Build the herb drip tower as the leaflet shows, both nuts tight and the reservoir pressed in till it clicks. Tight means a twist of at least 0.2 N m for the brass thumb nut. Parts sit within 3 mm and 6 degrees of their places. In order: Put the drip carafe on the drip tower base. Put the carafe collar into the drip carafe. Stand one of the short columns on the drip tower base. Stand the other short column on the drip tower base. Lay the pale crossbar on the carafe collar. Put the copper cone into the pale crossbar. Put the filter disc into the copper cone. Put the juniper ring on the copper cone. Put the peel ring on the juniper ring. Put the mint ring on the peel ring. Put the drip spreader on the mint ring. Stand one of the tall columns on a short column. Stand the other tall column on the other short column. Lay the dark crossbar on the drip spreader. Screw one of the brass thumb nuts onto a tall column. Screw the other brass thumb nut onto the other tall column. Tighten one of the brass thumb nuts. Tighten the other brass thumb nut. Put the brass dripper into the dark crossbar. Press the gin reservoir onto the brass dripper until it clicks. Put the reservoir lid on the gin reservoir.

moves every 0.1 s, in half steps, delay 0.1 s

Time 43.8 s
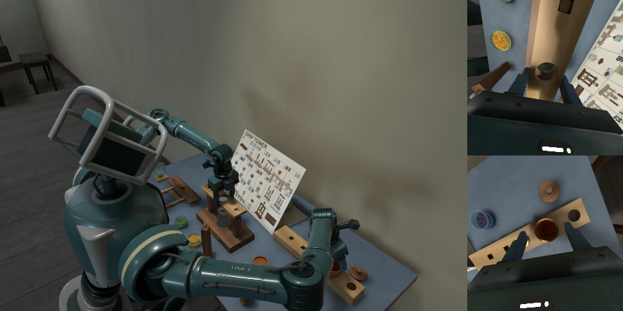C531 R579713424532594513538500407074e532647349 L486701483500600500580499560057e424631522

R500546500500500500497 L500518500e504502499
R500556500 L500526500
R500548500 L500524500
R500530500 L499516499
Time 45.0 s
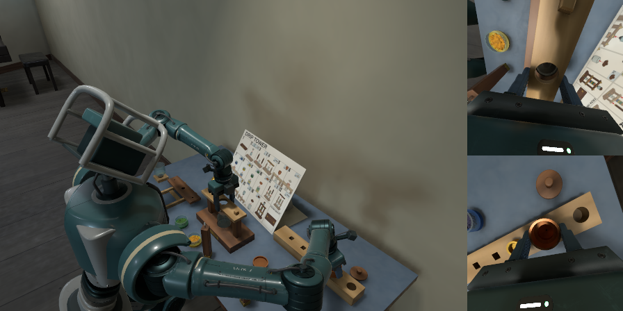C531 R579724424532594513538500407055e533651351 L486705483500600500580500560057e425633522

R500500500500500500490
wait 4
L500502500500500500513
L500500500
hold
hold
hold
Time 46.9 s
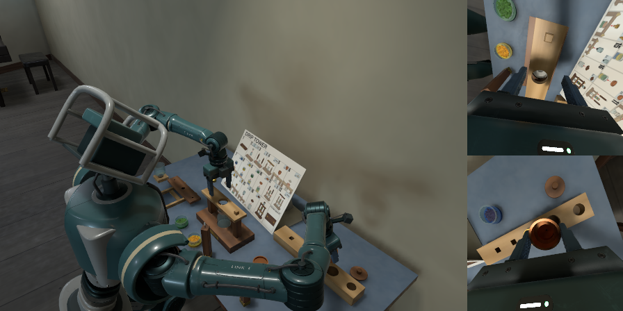C531 R572708429532594513538500407055e532645350 L481692494501600500580499560070e415629525

R412456555 L453486591e428502519
R411462557e501468545 L453488591
R411464557 L455492590
R409464558 L455500587
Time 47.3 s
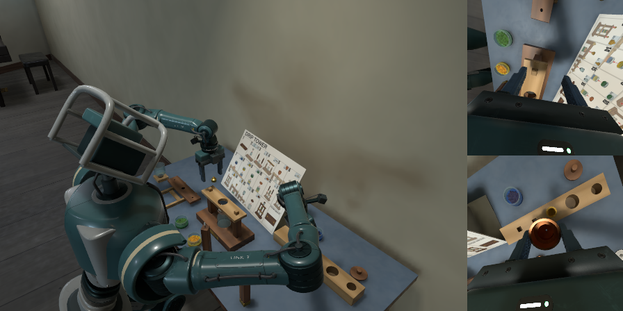C531 R552698442532594513538500407055e533638360 L470689515501600500580499560070e397630531

R408466556 L458508581
R411464557 L469518561
R411466557 L481524536
R411466557e481468574 L492518515
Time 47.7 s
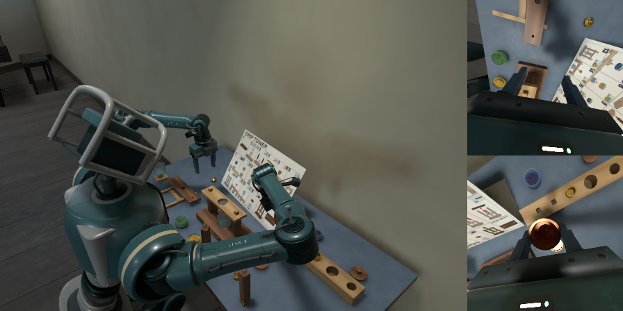C531 R535692452532594513538500407055e532634370 L464691528501600500580500560070e389634532

R409464558e475466577
R411464557e471468578
R411466557
R411466557
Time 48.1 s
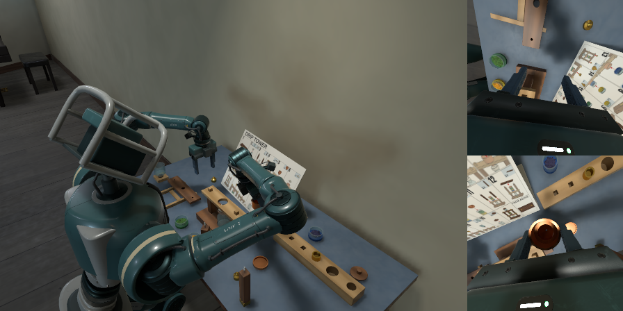C531 R514684466532594513538500408055e526626390 L463693529501600500580499560070e389635533

R409468558
R408476559501502499500
R408486559
R412510555
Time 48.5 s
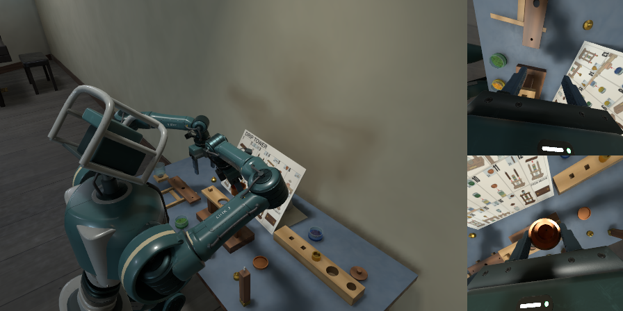C531 R497679477532594512537500407055e519623402 L463693529500600500580500560070e389635533

R423534549
R450548532
R478546515
R496528504
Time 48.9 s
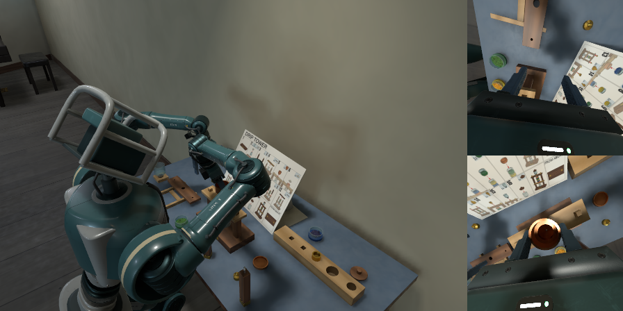C531 R484686486532594512537500407055e510625417 L463693529500600500580500560070e389635533

hold
R500500500
hold
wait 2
R500508500
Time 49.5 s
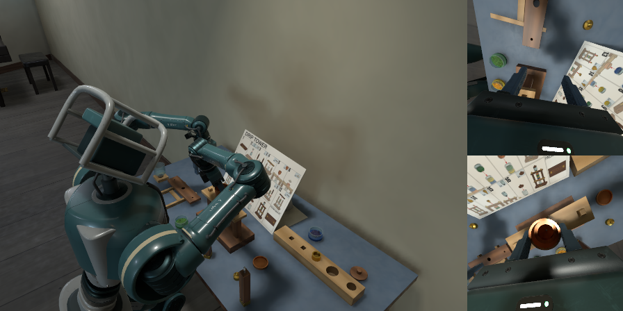C531 R484688486532594513537500407055e510627417 L464693529500600500580499560070e389635533

R499516499
R499518499
R501516499
R501518499
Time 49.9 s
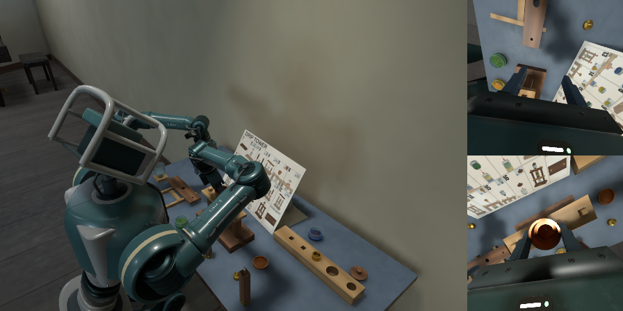C531 R484692486532594513537500407055e510629418 L463693529500600500580499560070e389635533

R500520500
R500522500
R500522500
R499520499
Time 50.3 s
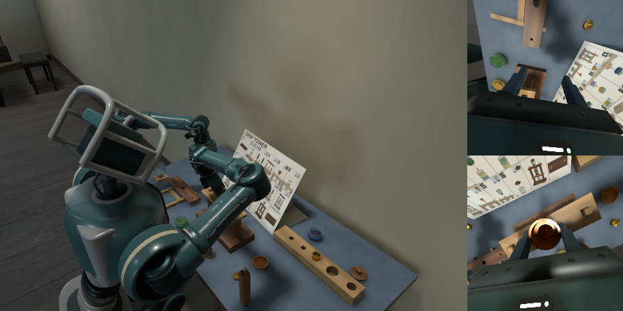C531 R484696486532594513537500407055e510630418 L463693529501600500580499560070e389635533

R499518499e497502503
R500512500
hold
hold
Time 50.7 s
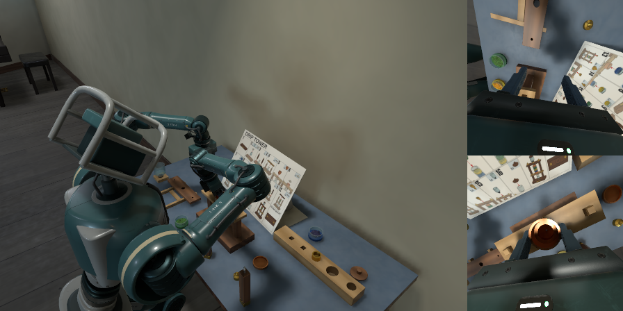C531 R484699485532594513537500407055e510631419 L463693529501600500580499560070e389635533

hold
R500502500500500500514
R500500500
hold
hold
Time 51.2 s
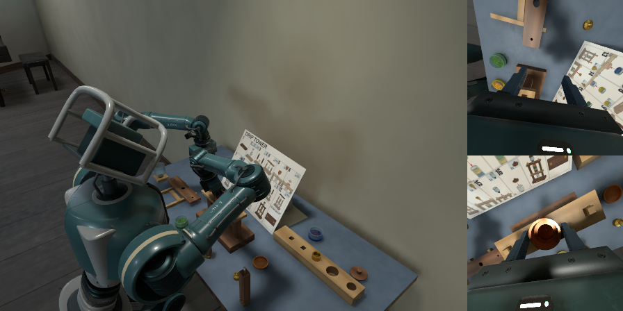C531 R484699485532594513537500407069e510631419 L463693529500600500580500560070e389635533

R500498500
hold
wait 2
R500478500
R502456496
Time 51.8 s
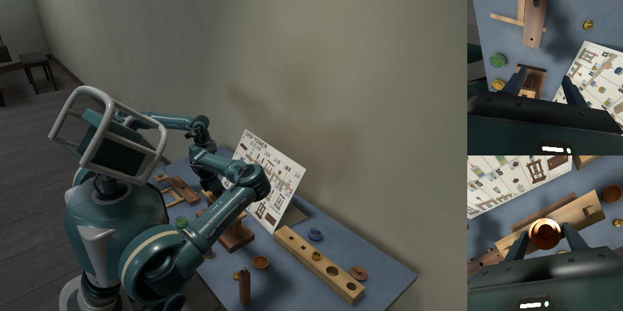C531 R484698485532594513537500407069e510631419 L463693529500600500580499560070e389635533

R514446474500500503500
R528456445497500506500
R539478421497500506500
R544502406497500506461
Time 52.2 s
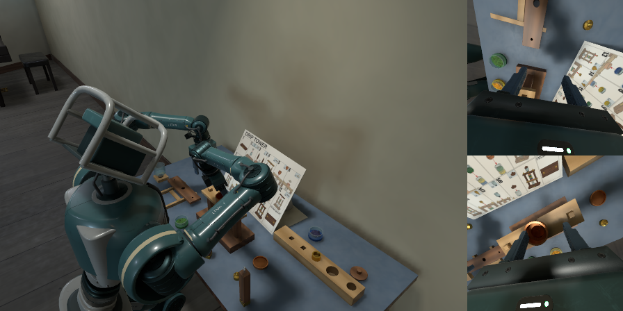C531 R487688478529595512537500407069e514626412 L463693529501600500580500560070e389635533

R546516402497500506500
R547524400495500507500
R546528402495500507500
R546528402495500507500
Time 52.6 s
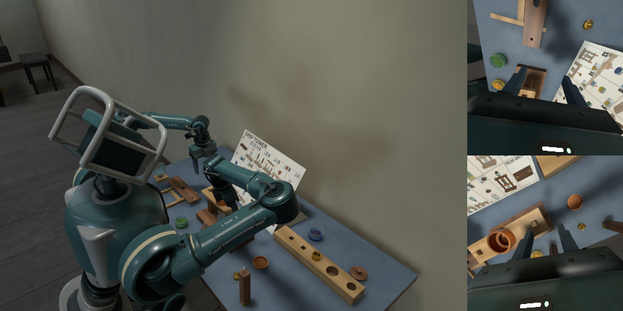C531 R497692458526596511538500407044e525627393 L463693529501600500580500560070e389635533

R547528403497500506500e531518394
R547528403497502506500e522520388
R546526405497500506500e514524385
R546526405497500506500
